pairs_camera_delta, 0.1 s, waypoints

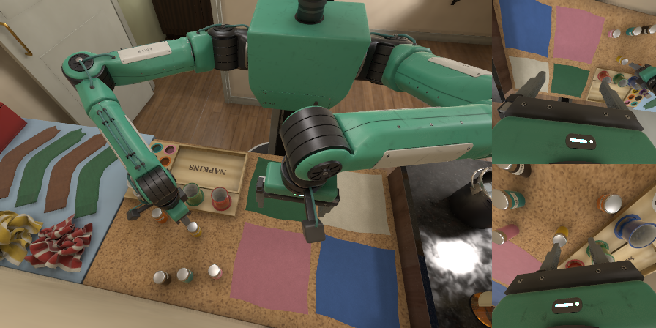R -208 161 730, 3 53 85, -69 -60 40, 56. L 91 84 465, 3 53 85, -98 -14 12, 110. Base. Camera 817, -3 -53 -85

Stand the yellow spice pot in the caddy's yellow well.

R: position x=+29 y=+38 z=+4 rotation rx=-0.1 ry=+2.6 rz=+3.9 | L: position x=+0 y=+0 z=+0 rotation rx=+0.0 ry=-0.1 rz=+0.1 | base forward=+0 left=+0 turn_left=+0.0
